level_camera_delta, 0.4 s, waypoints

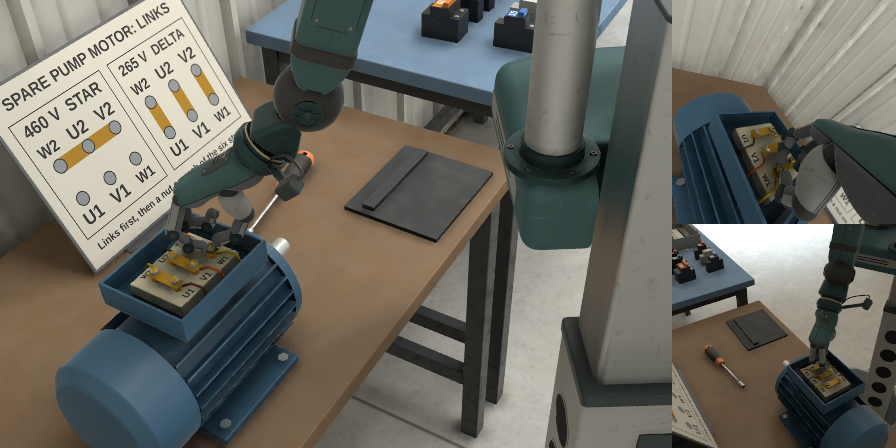R -194 663 763, -10 99 -6, -99 -10 10, 0, tips 11 37 106, 25 54 108, 7 44 72. Base. Camera 868, -4 64 77, 100 6 0

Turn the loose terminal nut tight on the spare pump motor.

R500501500500500500500t509503497i496497497m500500499 B500500500
